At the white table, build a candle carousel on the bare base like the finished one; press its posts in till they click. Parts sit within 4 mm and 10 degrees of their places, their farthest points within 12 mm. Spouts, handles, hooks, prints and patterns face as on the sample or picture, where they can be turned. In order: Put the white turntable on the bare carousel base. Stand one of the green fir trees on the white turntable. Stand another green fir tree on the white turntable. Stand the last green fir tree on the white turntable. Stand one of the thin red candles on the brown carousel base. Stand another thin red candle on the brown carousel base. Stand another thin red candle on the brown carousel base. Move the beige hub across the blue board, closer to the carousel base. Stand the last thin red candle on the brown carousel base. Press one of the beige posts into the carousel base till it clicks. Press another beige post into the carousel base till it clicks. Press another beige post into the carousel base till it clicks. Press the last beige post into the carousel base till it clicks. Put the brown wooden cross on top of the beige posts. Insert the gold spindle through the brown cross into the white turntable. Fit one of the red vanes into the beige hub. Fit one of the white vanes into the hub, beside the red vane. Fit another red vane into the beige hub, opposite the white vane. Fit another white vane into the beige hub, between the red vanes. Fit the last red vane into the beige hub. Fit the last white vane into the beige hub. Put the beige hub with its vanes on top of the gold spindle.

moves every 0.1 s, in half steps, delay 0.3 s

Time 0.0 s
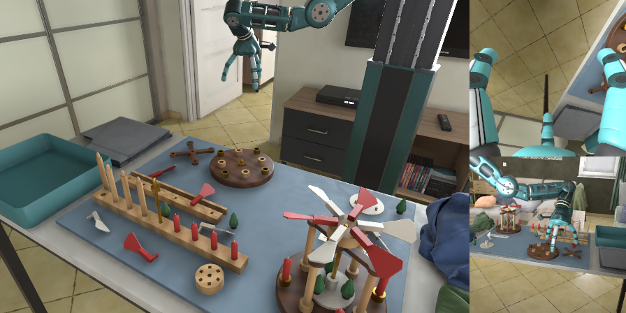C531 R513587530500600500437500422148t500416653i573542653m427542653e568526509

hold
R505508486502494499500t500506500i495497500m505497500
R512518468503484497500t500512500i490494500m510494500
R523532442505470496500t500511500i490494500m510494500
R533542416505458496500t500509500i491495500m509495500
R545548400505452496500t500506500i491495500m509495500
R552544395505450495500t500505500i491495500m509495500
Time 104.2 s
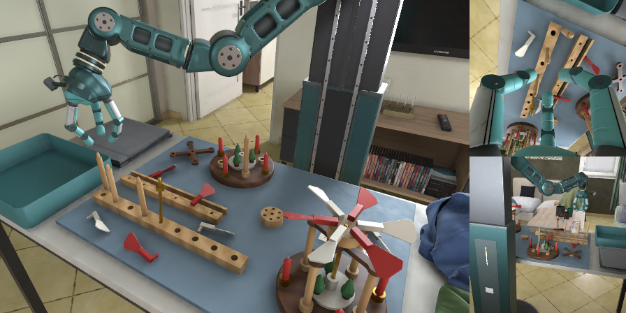C531 R424584407500600501565499576038t500472652i524514652m477514652e499541428

R499514496e500510500
R499528496e500526500
R500542500e500540500
R501548502e500546500
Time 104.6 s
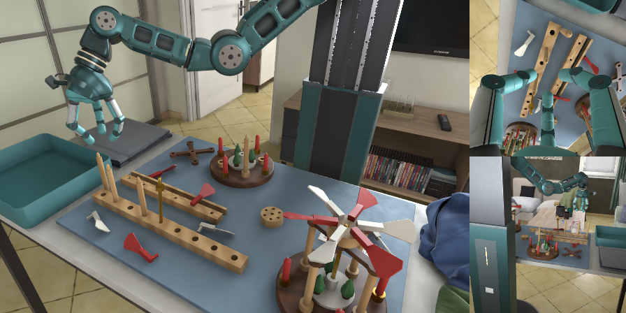C531 R424584407500600500565500576038t500472652i524514652m477514652e499541429

R501550502e500546500
R500544500e500544500
R499532498e498540501
R499514498e498524499
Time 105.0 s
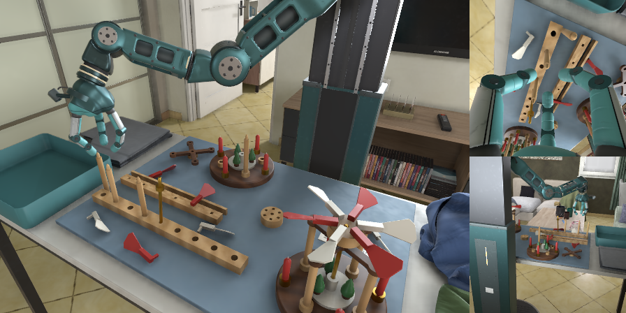C531 R424593407500600500565499576038t500472652i524514652m477514652e499550429

R500502500
hold
hold
hold
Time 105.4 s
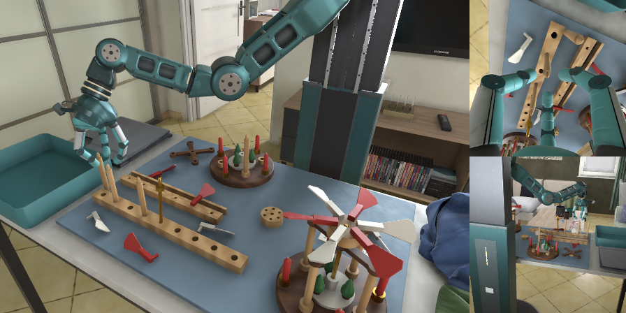C531 R424599407500600500565500576038t500472652i524514652m477514652e499556428

R500520500t500503500i498499500m502499500
R499538498t500505500i496498500m504498500
R499550498t500505500
R499554498t500505500i496498500m504498500
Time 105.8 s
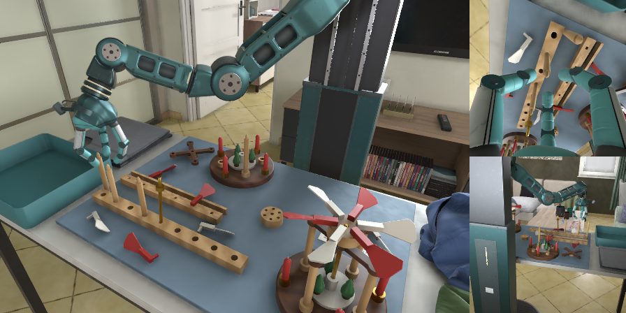C531 R424599407500600500565500576038t500473652i524514652m477514652e499556428

R500556500t500505500i496498500m504498500
R499552498t500505500i496498500m504498500
R499540498t500505500i496498500m504498500
R500526500t500505500i496498500m504497500
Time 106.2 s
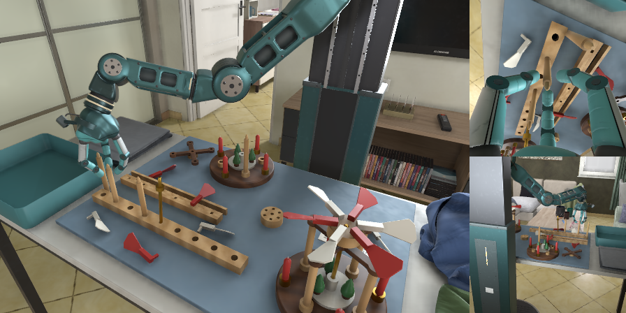C531 R424610407501600501565499576028t500479652i520511652m481511652e500557429

R500512500t500505500i496498500m504497500
Rt500505500i496498500m504497500
Rt500505500i496498500m505497500
Rt500503500i496498500m505497500
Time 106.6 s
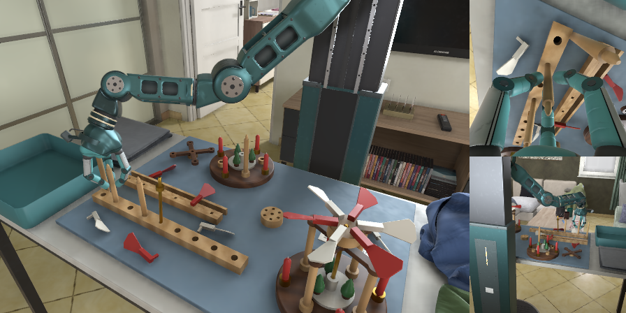C531 R424617407500600500565499576017t500485652i515509652m485509653e501557428

Rt500504498i495497497m506497497
Rt500510494i487492492m513492491
Rt500516490i480488486m520488485
Rt500516490i479488486m521488485
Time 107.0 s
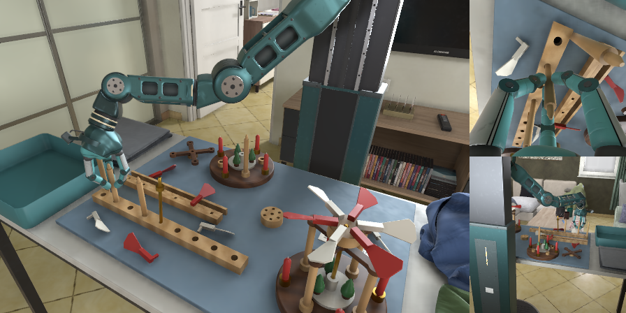C531 R424617407500600500565500576011t500488653i513507653m488507654e501557428

R500496500
R500478500
R502458501
R509452510
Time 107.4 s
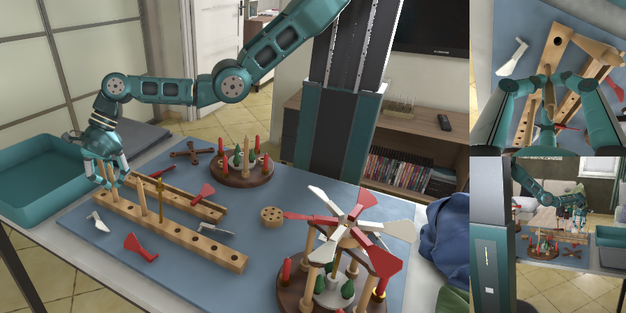C531 R424617407500600500565500576008t500490652i512507652m489506652e501557428

R518460522498500499500
R540474547497502497500
R559484571498506494500
R574492588501510496500
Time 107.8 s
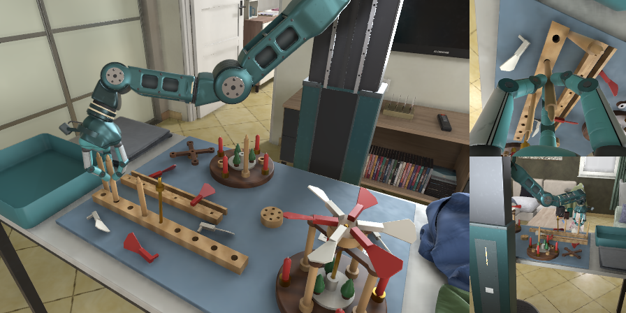C531 R425609408500600500565500576008t500490651i512507652m489506652e502559430

R582492596501512498500
R587492598504514499500
R587492597504518501500
R586492595507522502500
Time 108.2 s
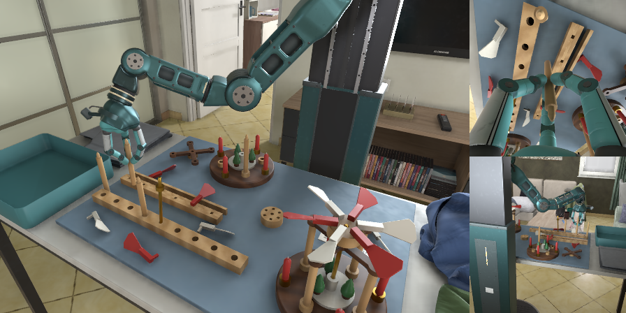C531 R438606423502600499569499573008t500490651i512507652m489506652e514569438

R588494594509524502500
R588494594511528501500
R590492594511532501500
R591492591513536503500
